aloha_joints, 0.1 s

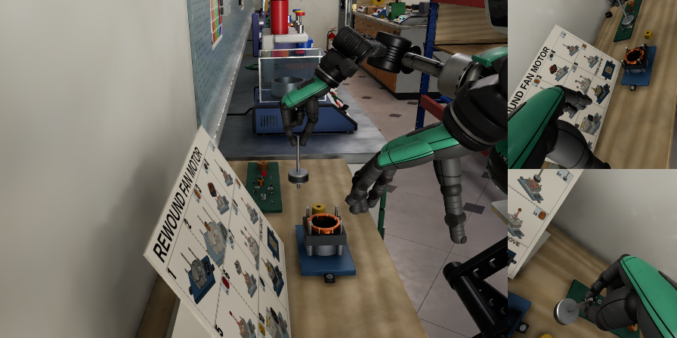R joints 115 53 -87 119 71 -85 69, 506 -141 1048, 1 0 -100, 100 -5 1, 0, tips 15 38 124, 16 55 125, 6 45 62, -10 43 55, -22 42 51. L joints 127 91 -88 122 113 -78 -9, 400 282 1094, 1 0 -100, -71 71 -1, 96, tips 15 12 123, 21 -106 124, 4 -106 125, -13 -107 122, -28 -104 102. Torso joints 211. Base. Camera 573 762 1363, 3 -92 -39, -100 -2 -3
[2.225, 1.582, -1.535, 2.130, 1.970, -1.367, -0.160, 1.00, 0.015, 0.012, 0.123, 0.021, -0.106, 0.124, 0.004, -0.106, 0.125, -0.013, -0.107, 0.122, -0.028, -0.104, 0.102, 2.015, 0.928, -1.521, 2.076, 1.240, -1.486, 1.197, 0.00, 0.015, 0.038, 0.124, 0.016, 0.055, 0.125, 0.006, 0.045, 0.062, -0.010, 0.043, 0.055, -0.022, 0.042, 0.051, 0.211, 0.000, 0.000, 0.000]

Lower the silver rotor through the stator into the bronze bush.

[2.228, 1.583, -1.533, 2.131, 1.972, -1.369, -0.160, 1.00, 0.015, 0.012, 0.123, 0.021, -0.106, 0.124, 0.004, -0.106, 0.125, -0.013, -0.107, 0.122, -0.028, -0.104, 0.102, 2.042, 0.784, -1.522, 2.074, 1.251, -1.543, 1.328, 0.00, 0.017, 0.049, 0.120, 0.018, 0.045, 0.121, 0.006, 0.045, 0.062, -0.011, 0.044, 0.055, -0.022, 0.042, 0.051, 0.211, 0.000, 0.000, 0.000]
